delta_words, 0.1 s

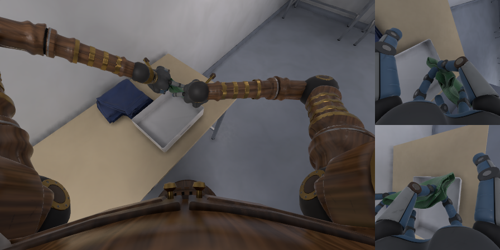R 42 669 543, 0 80 60, 2 60 -80, 7, tips 0 -15 178, 115 0 177, 3 12 176, -116 0 177. L -110 669 627, 30 79 54, 23 -61 76, 4, tips 0 13 175, 115 0 177, 0 -11 173, -123 0 175. Base. Camera 1703, 0 89 46, 100 0 0

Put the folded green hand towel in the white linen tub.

R left 11 down 2 away 2 cw 6 close 7t500508496i500500500m496490495r500500500 L left 2 down 2 away 16 cw 6 close 4t500498499i500500500m500504498r494500496 B500500500
